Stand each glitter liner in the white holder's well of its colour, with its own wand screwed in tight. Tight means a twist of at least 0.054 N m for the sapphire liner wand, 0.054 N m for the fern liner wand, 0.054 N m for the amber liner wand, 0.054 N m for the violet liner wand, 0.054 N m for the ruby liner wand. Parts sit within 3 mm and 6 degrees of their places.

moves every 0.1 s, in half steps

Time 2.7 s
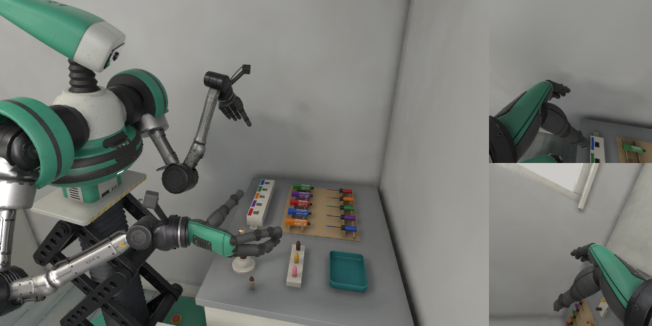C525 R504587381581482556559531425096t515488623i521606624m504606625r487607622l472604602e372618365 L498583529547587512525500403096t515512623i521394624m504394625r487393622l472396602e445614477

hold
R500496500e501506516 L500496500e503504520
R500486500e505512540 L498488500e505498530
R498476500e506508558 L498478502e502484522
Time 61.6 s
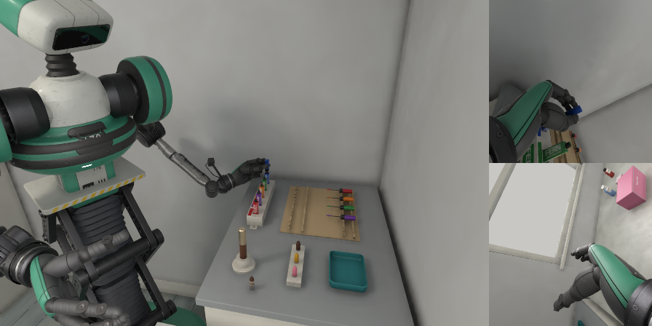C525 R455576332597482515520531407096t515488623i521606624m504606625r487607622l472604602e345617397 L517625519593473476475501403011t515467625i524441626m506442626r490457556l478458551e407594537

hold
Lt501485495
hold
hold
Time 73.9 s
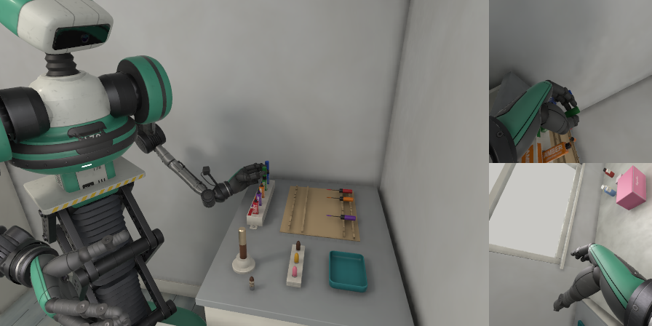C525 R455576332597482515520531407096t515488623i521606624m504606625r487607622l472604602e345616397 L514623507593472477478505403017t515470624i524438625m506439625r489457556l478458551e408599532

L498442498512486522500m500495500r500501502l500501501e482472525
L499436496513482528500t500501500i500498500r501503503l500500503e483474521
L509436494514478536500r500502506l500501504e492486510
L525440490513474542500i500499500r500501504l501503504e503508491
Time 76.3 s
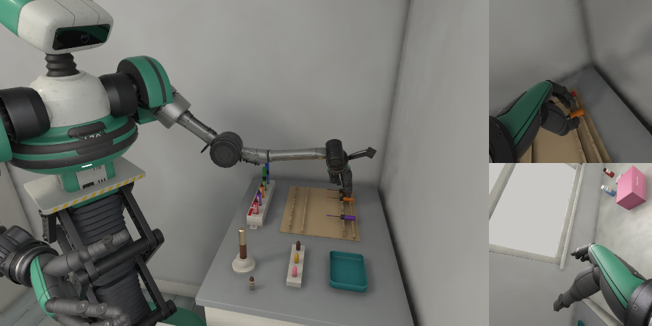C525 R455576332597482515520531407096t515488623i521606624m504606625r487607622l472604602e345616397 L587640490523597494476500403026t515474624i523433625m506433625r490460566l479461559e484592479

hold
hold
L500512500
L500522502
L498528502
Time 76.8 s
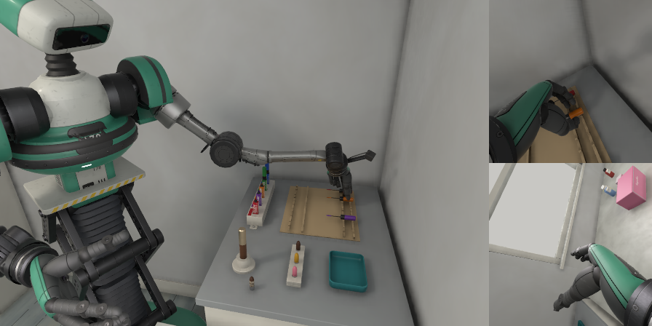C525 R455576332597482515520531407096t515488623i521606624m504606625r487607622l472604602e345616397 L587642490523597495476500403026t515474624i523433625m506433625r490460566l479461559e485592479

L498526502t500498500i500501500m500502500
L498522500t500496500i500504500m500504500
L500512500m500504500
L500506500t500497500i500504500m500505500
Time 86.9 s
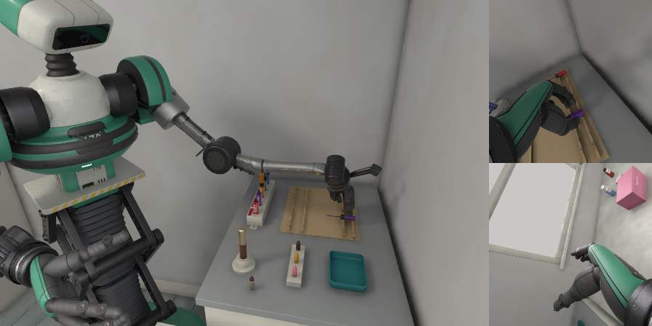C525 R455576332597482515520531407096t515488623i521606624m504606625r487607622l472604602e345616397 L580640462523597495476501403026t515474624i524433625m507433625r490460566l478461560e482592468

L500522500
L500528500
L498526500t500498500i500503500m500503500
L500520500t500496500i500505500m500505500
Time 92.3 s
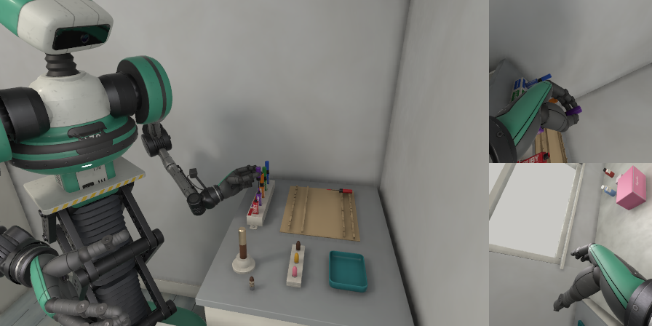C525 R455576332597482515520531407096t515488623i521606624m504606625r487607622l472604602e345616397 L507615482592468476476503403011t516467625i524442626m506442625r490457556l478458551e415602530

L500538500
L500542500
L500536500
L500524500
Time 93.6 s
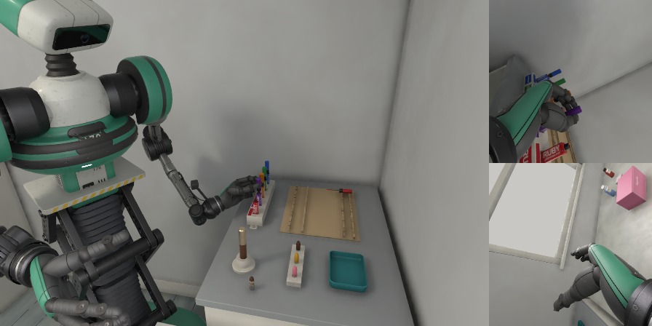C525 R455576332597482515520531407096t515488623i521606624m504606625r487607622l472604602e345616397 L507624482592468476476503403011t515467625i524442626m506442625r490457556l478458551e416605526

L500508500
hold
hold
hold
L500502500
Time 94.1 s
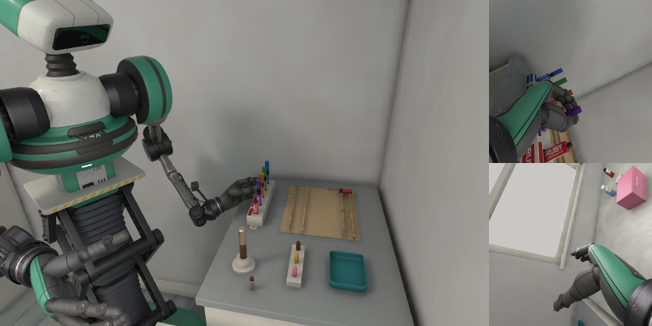C525 R455576332597482515520531407096t515488623i521606624m504606625r487607622l472604602e345616397 L507625482592468476476503403011t515467625i524442626m506442625r490457556l478458551e416605526

Lt501490497i499505498m500504498
L500502500t500497499i500502499m500501499
L500502500500498500500t500501500i500499500m500499500
Lt500501500i500499500
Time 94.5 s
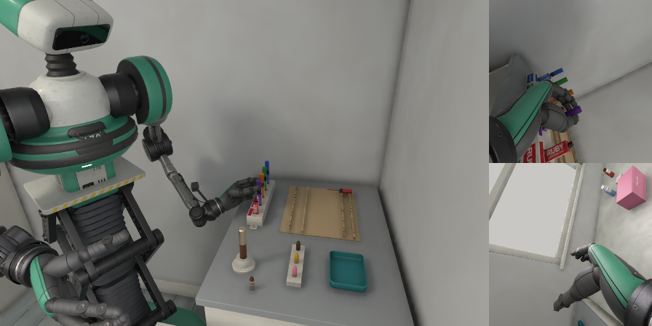C525 R455576332597482515520531407096t515488623i521606624m504606625r487607622l472604602e345616397 L507626482592468476476503403013t515468625i524441625m506441625r490457556l478458551e416606525

L500496500t500501500i500498500m500498500
L502478500505498507500t500502500i500498500m500497500e498492513
L504458501511492514500t500505500i500494500m500494500r500501502l500501501e491486518
L511442502518486521500t500504500l500500503
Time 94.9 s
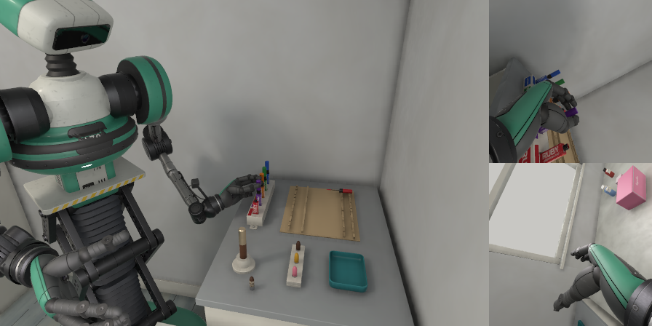C525 R455576332597482515520531407096t515488623i521606624m504606625r487607622l472604602e345617397 L508622482594474478478506403018t515471625i524438626m506438625r490458556l478458551e415604527

L519436505521482527500t500502500r500500505l500501504
L538436508524476534500i500499500r500501504l501502506
L559436512525472540500t500499500r500501507
L584446516524470545500l501500502e535536453
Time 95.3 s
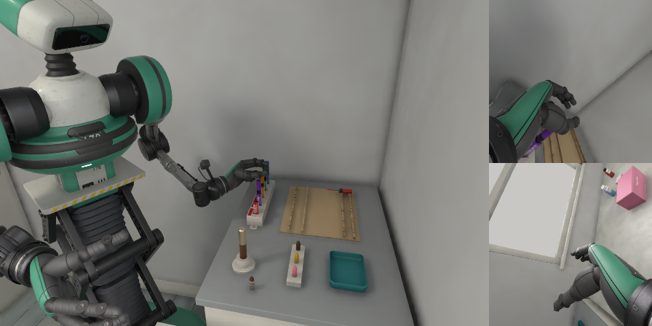C525 R455576332597482515520531407096t515488623i521606624m504606625r487607622l472604602e345616397 L515611484600499491491518402024t515473625i524434626m506434625r490459562l478461557e413605525

L601460521520470547500t500501500i500499500m500498500r500501503l501500502e563544440
L616476526514472548500r500500502e588544432
L625490531509476549500e605536429
L629504532504480548500r500500501e614522433
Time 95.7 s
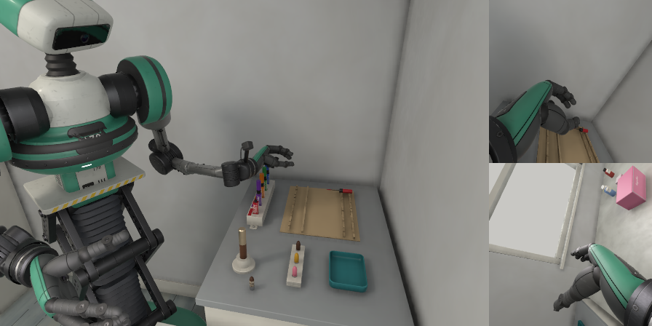C525 R455576332597482515520531407096t515488623i521606624m504606625r487607622l472604602e345616397 L538606490594531511502528404026t515474625i524433626m506432625r490460566l479461559e429613512

L627516533500484549500e619506439
L626526533496490549500e618492445
L624536533490494550500e615478452
L620546534487498553500e614466458
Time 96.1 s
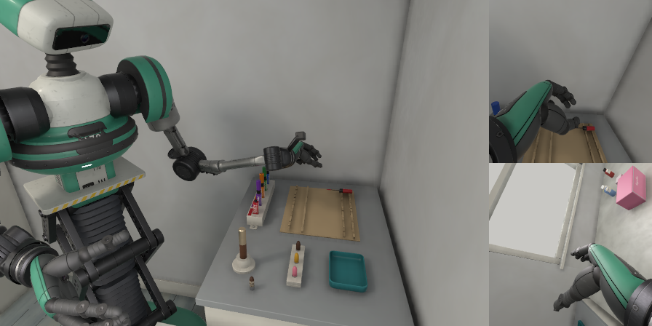C525 R455576332597482515519531407096t515488623i521606624m504606625r487607622l472604602e345616397 L563613496578561517501526404026t515474625i524433626m506432625r490460566l479461559e452613500

L616554535485504553500
L603560533485508553500e602450458
L588560529485512551500e592446445
L567558521486514547500e577444442
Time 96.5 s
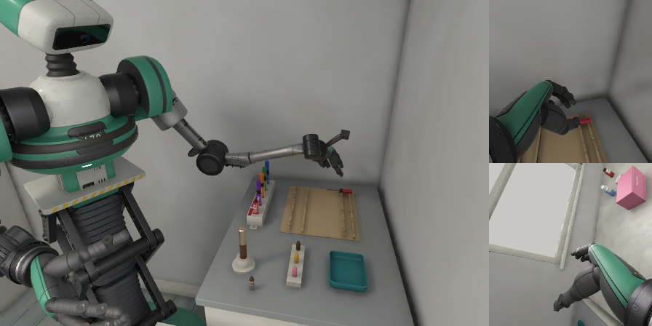C525 R455576332597483515519531407096t515488623i521606624m504606625r487607622l472604602e345617397 L583625502551586507489515402026t515474625i524433626m506432625r490460566l479461559e473603491

L547554514486514539500e565444452
L530546509489512532500e551448467
L519540507492510526500e543454478
L511534504497508519500
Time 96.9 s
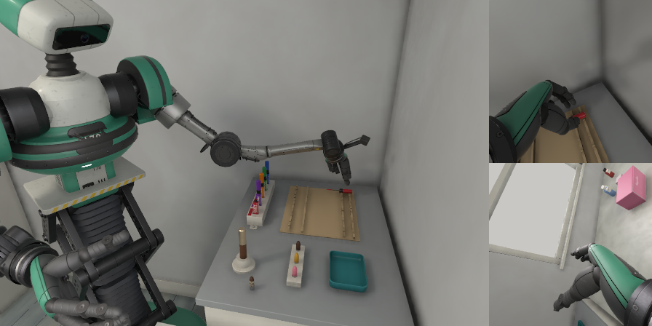C525 R455576332597482515520531407096t515488623i521606624m504606625r487607622l472604602e345616397 L590635504529596496478502402026t515474625i524433626m506432625r490460566l479461559e485592483

L507528503498506513500
L502516502
hold
L498500500
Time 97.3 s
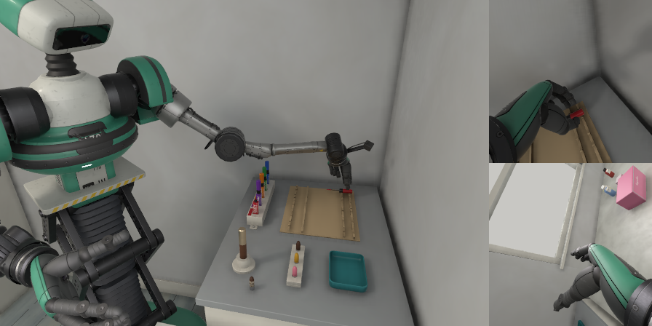C525 R455576332597482515520531407096t515488623i521606624m504606625r487607622l472604602e345616397 L590639504523597494475500403026t515474625i524433626m506432625r490460566l479461559e487589483

hold
hold
L500512500
L498524502
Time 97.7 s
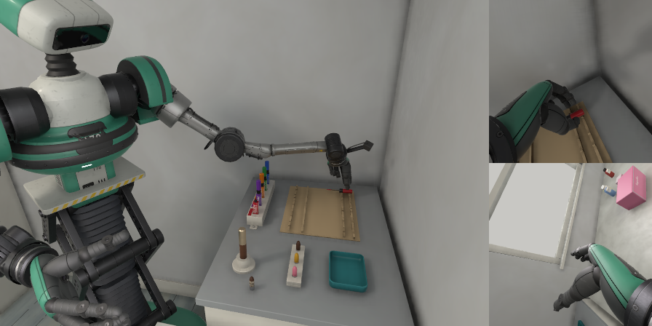C525 R455576332597482515520531407096t515488623i521606624m504606625r487607622l472604602e345616397 L590640504523597494475500403026t515474625i524433626m506432625r490460566l479461559e487589483

L498528502500498500500
L498526502t500496500i500504500m500503500
L500520500t500494500i500506500m500505500
L500514500t500494500i500506500m500505500
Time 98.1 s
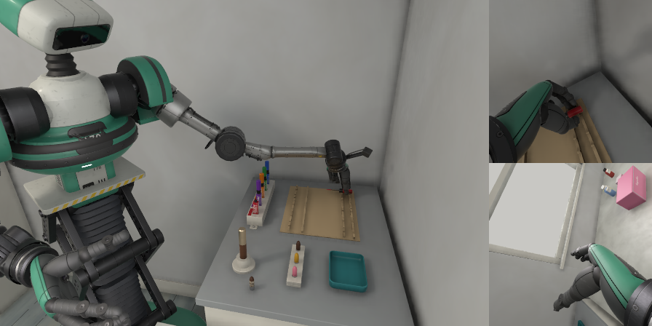C525 R455576332597482515520531407096t515488623i521606624m504606625r487607622l472604602e345616397 L590646504523597495476500403021t515471625i524436626m506435625r490460566l479461559e488588483

Lt500494500i500506500m500505500
L500502500t500495500i500506500m500505500
Lt500495500i500507500m500505500
Lt500496499i499503499m500502499
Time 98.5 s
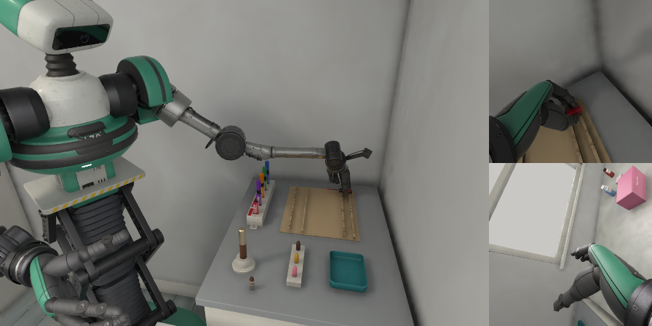C525 R455576332597482515520531407096t515488623i521606624m504606625r487607622l472604602e345616397 L590646504524597495476501403012t515467625i525441627m507439626r490460566l479461559e488588483

L500496498t501489496i498506497m500504497r500500498l500500499
L500490498t502482493i498508496m499506496r500500497l500500497
L500476498t502481493i498509496m499508496
L500468500i498510497r500500497
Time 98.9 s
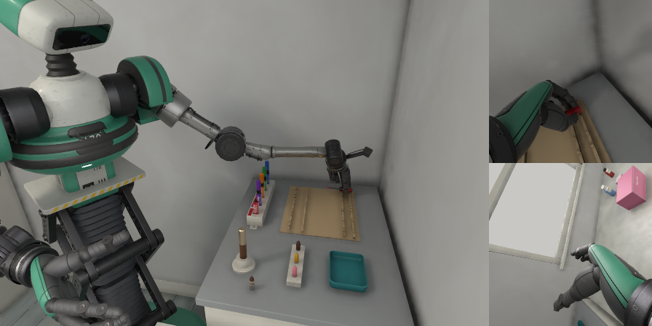C525 R455576332597482515520531407096t515488623i521606624m504606625r487607622l472604602e345616397 L590644504523597495476500403010t515466624i524441626m506440625r490460563l479460557e487589483

L500476500t502488496i499507498m500505498r500500497l501499498
L500490500l501499498
Lr500500497l501499498
Ll500500498
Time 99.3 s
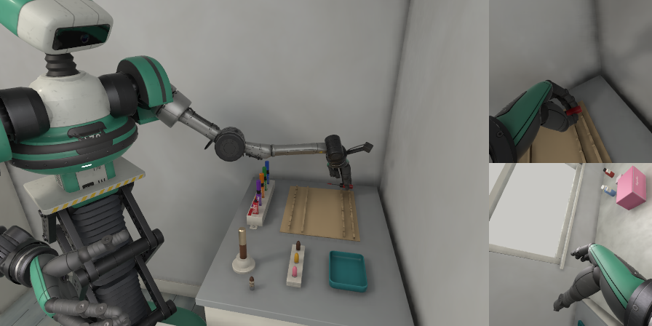C525 R455576332597482515520531407096t515488623i521606624m504606625r487607622l472604602e345616397 L590641504523597495476500403011t515466624i524441626m507440625r490460560l479459554e487589483

Lr500499497l500500498
L498490500501498496500
L494470499500496488500r500499498l500499498
L485450495500494476500
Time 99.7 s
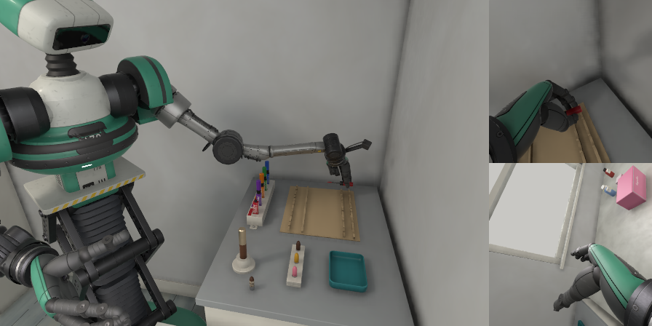C525 R455576332597482515520531407096t515488623i521606624m504606625r487607622l472604602e345616397 L590637504529596495478502402011t515466624i524441626m507440625r490459557l479459552e485591482

L474436490500492467500t501486496i498508497r500499498
L454428482501490459500t502485495i498509497m499506498
L432422473502490453500t502483494m499507497r499499499
L411426467502492451500t502482494i498510497r499499499e384574496
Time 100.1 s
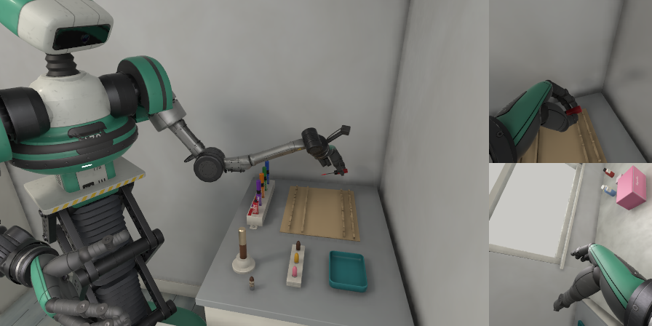C525 R455576332597482515520531407096t515488623i521606624m504606625r487607622l472604602e345616397 L580622500555583498485508401010t515466624i524441626m506440625r490458556l478459551e470605480

L398434463502494451500e379564525
L391446458500496451500e382550567
L387456455498498454500e392534600
L384466453496500456500e405514618
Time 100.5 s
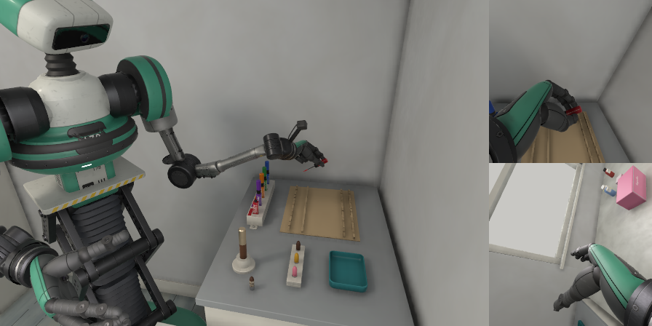C525 R455576332597482515520531407096t515488623i521606624m504606625r487607622l472604602e345616397 L559610491580561500491511401010t514466624i524441626m506440625r490457556l478459551e447615491

L384474451497502458500e417496620
L384482451495506458500e415486594
L382488450493508459500e419480581
L380494450490508457500e421476569
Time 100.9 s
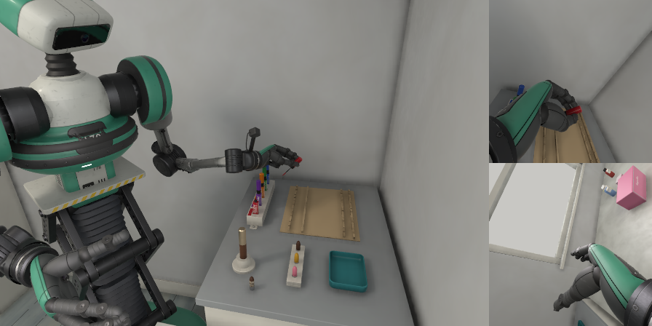C525 R455576332597482515520531407096t515488623i521606624m504606625r487607622l472604602e345616397 L535605482593535494490510401010t514466624i524441626m506440625r490457556l478459551e430613511

L380500452488510453500e422472556
L387508455484512452500e426472541
L397514457482514452500e441472535
L414520462482514456500e464478527
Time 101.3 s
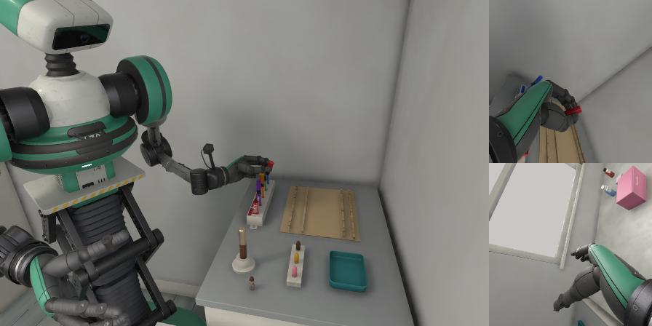C525 R455576332597482515520531407096t515488623i521606624m504606625r487607622l472604602e345616397 L513606473599503485485502401010t514466624i524441626m506440625r490457556l478459551e416608521

L434522471483512460500
L456524479484512466500
L471522487485510472500
L484520493488508478500t503485495i498509497m500506498r500499500
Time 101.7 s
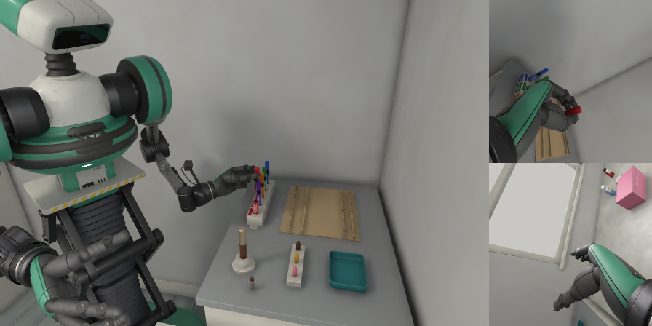C525 R455576332597482515520531407096t515488623i521606624m504606625r487607622l472604602e345616397 L505609469596480479478495403010t514466624i524441626m506440625r490457556l478459551e413606523

L491518495491504483500t503488496i498508497m500505498
L496514499496502490500
L498508498497502496500i499508497
Lt502487496
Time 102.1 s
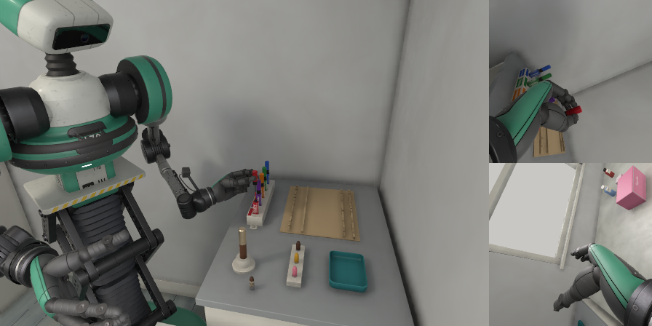C525 R455576332597482515520531407096t515488623i521606624m504606625r487607622l472604602e345616397 L504611469594473478476493403011t515466624i524441626m506440625r490457556l478459551e414607523

hold
hold
L500504502500500502500
L500508502
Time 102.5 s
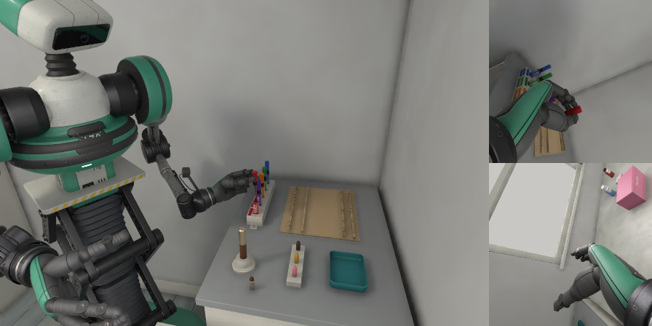C525 R455576332597482515520531407096t515488623i521606624m504606625r487607622l472604602e345616397 L504612469594473478476493403011t515466624i524441626m506440625r490457556l478459551e414607523

L500514500
L500516500
hold
L500504500
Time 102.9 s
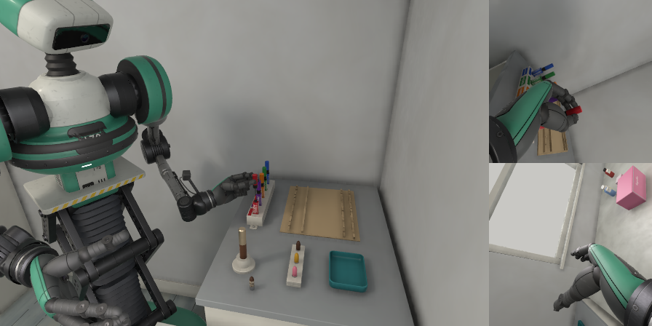C525 R455576332597482515520531407096t515488623i521606624m504606625r487607622l472604602e345616397 L504614469594474478476493403011t515466624i524441626m506440625r490457556l478459551e414607522

hold
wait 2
L500510500500500502500
L500524500498500502500
L500536500
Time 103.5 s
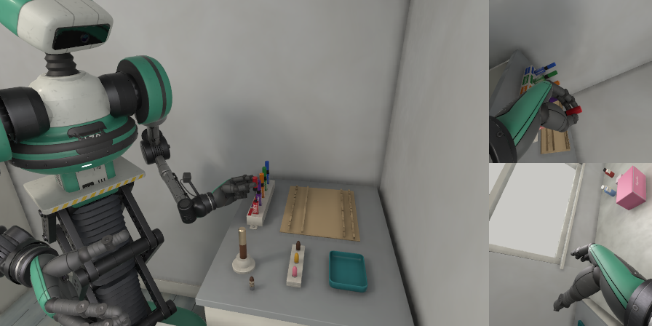C525 R455576332597482515520531407096t515488623i521606624m504606625r487607622l472604602e345616397 L504617469594474478476493403011t515466624i524441626m506440625r490457556l478459551e414607522

L500542500
L500536500
L500524500
L500510500
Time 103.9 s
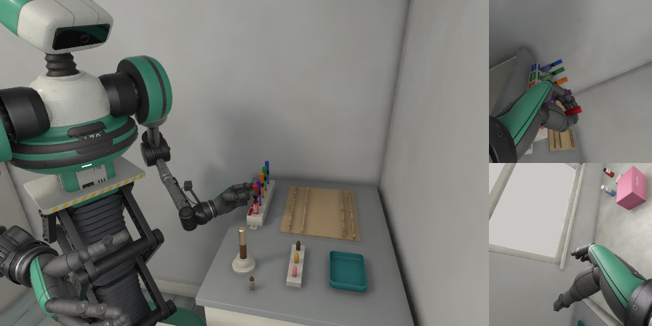C525 R455576332597482515520531407096t515488623i521606624m504606625r487607622l472604602e345616397 L504624469594474478476492403011t515466624i524441626m506440625r490457556l478458551e415608520

hold
hold
L500502500
L500504500
L500506500
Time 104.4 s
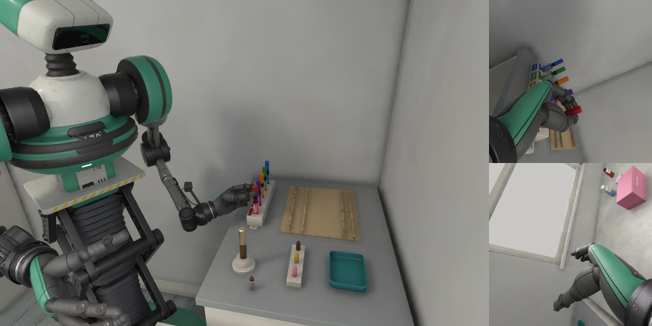C525 R455576332597482515520531407096t515488623i521606624m504606625r487607622l472604602e345616397 L504625469594474478476492403011t515466624i524441626m506440625r490457556l478459551e415608520

L500508500
hold
hold
L500500500
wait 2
L500502500
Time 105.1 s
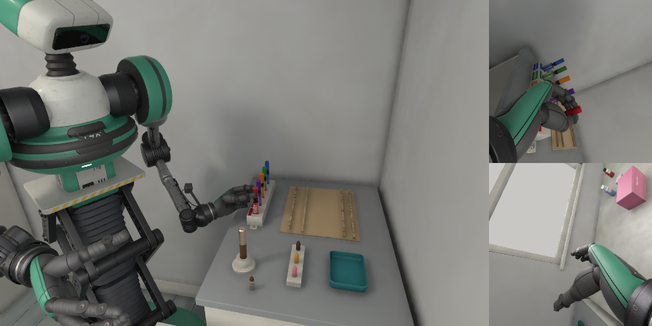C525 R455576332597482515520531407096t515488623i521606624m504606625r487607622l472604602e345616397 L504626469594474478476492403011t515466624i524441626m506440625r490457556l478459551e415609519

L500504500t502490497i499506498m500503499
Lt501497499i500502499m500501499
L500502500500498500500t500501500i500499500m500499500
Lt500501500i500499500m500499500
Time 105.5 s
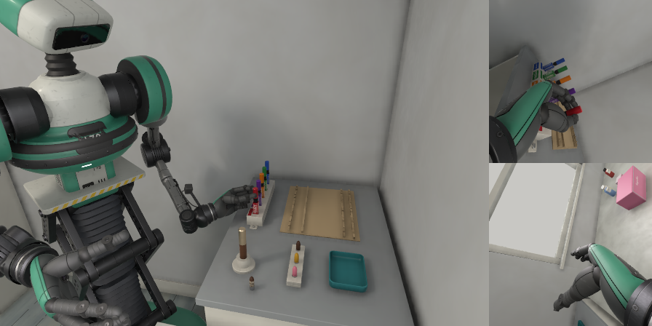C525 R455576332597482515520531407096t515488623i521606624m504606625r487607622l472604602e345616397 L504626469594474479476492403013t515467624i525441626m506439625r490457556l478459551e415609519

L500500500500500500500t500502500i500498500m500498500
Lt500502500i500498500m500497500
Lt500504500i500494500m500495500r500501501l500501501
Li499495500m500497500r500500503l500501504
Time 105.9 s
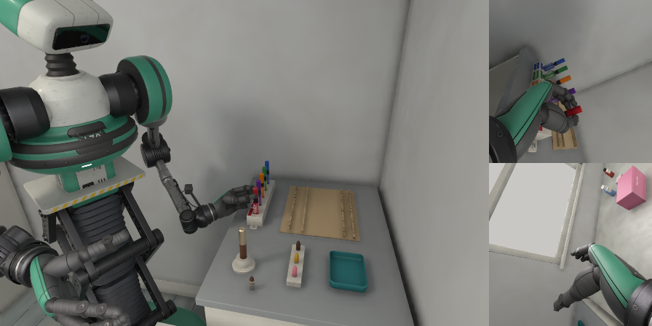C525 R455576332597482515520531407096t515488623i521606624m504606625r487607622l472604602e345616397 L504626469594474479476492403018t515470624i524438626m506436625r490457556l478459551e415609519

Lr500502506l500501503
Lr500501503l501501506
R500496500 L500496500r500502506
R500484500e510490508 L500486500l501501504e485488495
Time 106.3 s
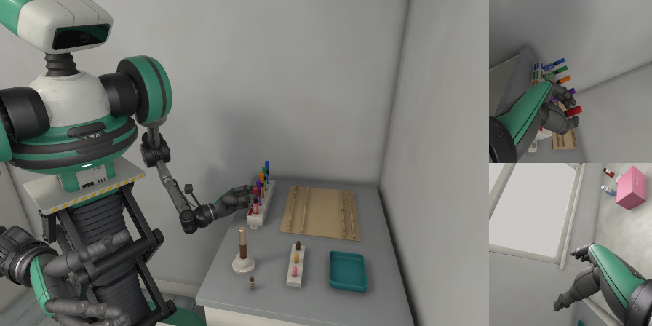C525 R455576332597482515520531407096t515488623i521606624m504606625r487607622l472604602e345616397 L504626469594474479476492403023t515472624i524434626m506434625r490459561l479460557e415609519

R498468500e515474518 L500470500r500501504l500500502e471474485
R498452500e518458519 L498454500r500500502l500500501e464460478
R498446500e517454515 L498446500l500500501e464454480
R500444500e517454513 L498446500e466454481
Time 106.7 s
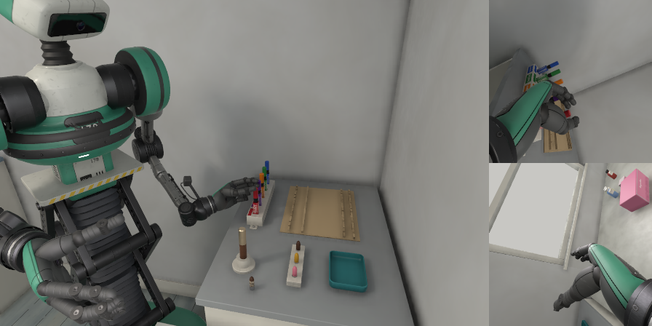C525 R455567332597482515520531407096t515488623i521606624m504606625r487607622l472604602e349610400 L504618469594474479476492403023t515472624i524434626m506434625r490460566l478461559e409602515

R500452500e512454512 L500452500e475456484
R502458500e508454511 L500456500e481456487
R502460500e506454509 L500458500e486456488
R500458500e506454509 L500458500e486456488
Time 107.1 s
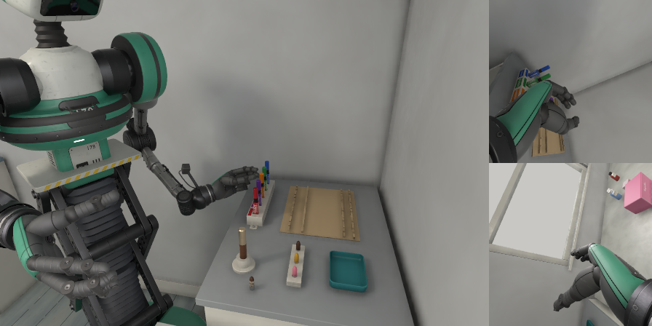C525 R455558332597482515520531407096t515488623i521606624m504606625r487607622l472604602e351600402 L504608469594474479476492403023t515472624i524434626m506434625r490460566l478461560e404593513

R500456500e506454509 L500456500e483456487
R500458500e506454509 L500458500e485456486
R500458500e506454509 L500458500e483454487
R500460500e506454509 L500458500e483454485
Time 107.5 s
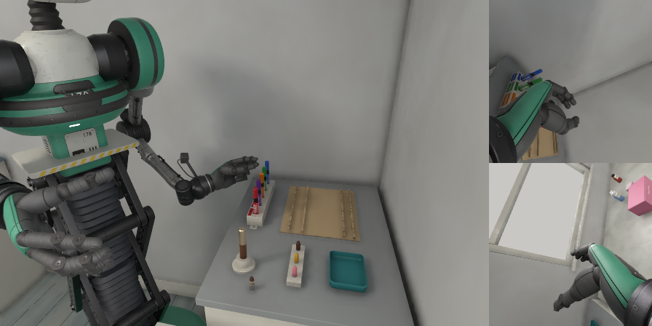C525 R455549332597482515520531407096t515488623i521606624m504606625r487607622l472604602e352591404 L504599469594474479476493403023t515472624i524434626m506434625r490460566l478461560e401584510

R500460500e506454509 L500460500e482454481
R500470500e504456511 L500470500e484456480
R500484500e504470511 L500484500e486470480
Re503488508 Le489486486
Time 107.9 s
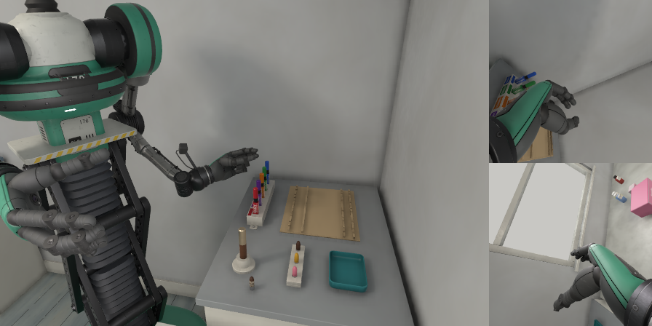C525 R455543332597482515520531407096t515488623i521606624m504606625r487607622l472604602e353583406 L504593469594474479476493403023t515472624i524434626m506434625r490460566l478461560e398576506

hold
hold
hold
R500496500
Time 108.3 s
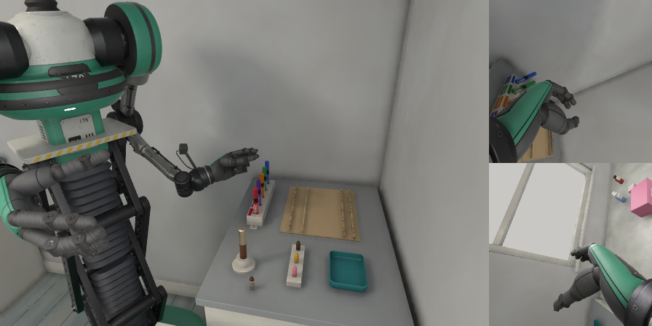C525 R455543332597482515520531407096t515488623i521606624m504606625r487607622l472604602e353583406 L504593469594474479476493403023t515472624i524434626m506434625r490460566l478461560e398576505

hold
Le509500515
Le516502522
hold
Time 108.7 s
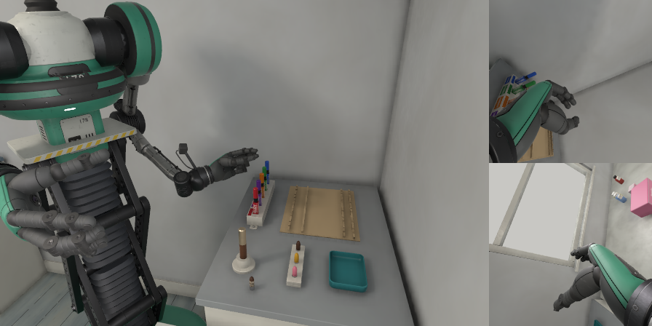C525 R455543332597482515520531407096t515488623i521606624m504606625r487607622l472604602e353583406 L504593469594474479476493403023t515472624i524434626m506434625r490460566l478461560e399576507

L500498500
hold
hold
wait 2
B499499499
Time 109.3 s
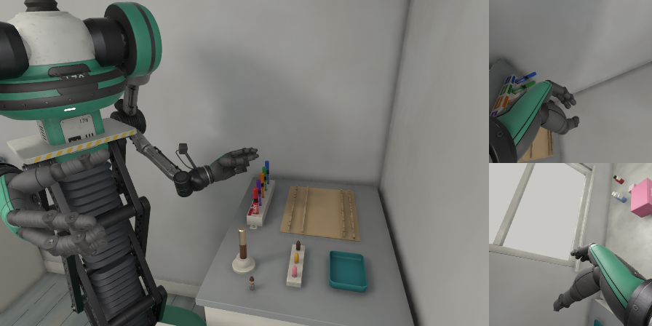C525 R455543332597482515520531407096t515488623i521606624m504606625r487607622l472604602e354583406 L504593469594474479476493403023t515472624i524434626m506434625r490460566l478461560e400576507

B494496499
B485491500
B477487500
B478488500
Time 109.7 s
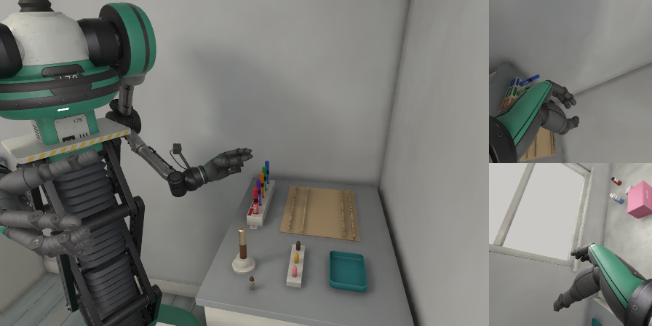C525 R448543333597483514519531407096t515488623i521606624m504606625r487607622l472604602e348583408 L497593470594474479476493403023t515472624i524434626m506434625r490460566l478461560e394576509

B486492500
hold
hold
hold
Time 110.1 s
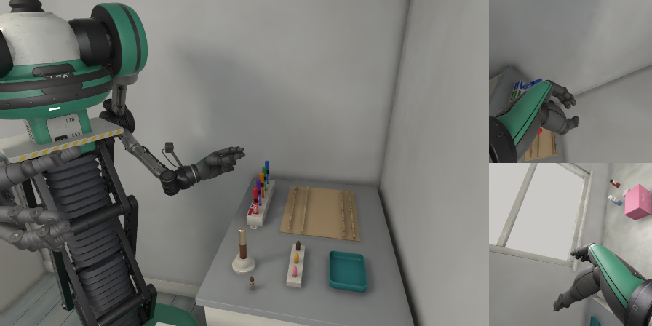C525 R445543334597483515519531407096t515488623i521606624m504606625r487607622l472604602e344583409 L494593471594474479476493403023t515472624i524434626m506434625r490460566l478461560e390576510

hold
L492496503500500500500
hold
hold
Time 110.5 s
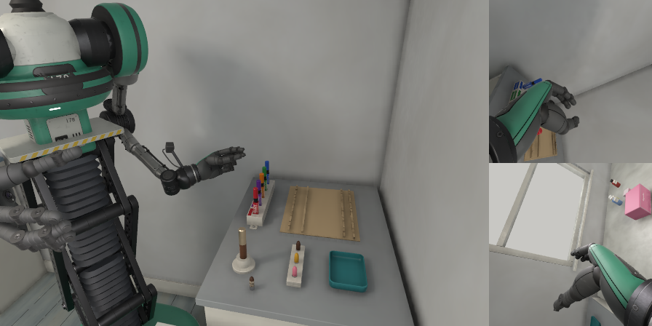C525 R444543335597482515520531407096t515488623i521606624m504606625r487607622l472604602e344583409 L493593472594474479476493403023t515472624i524434626m506434625r490460566l478461560e390576510

hold
hold
hold
hold
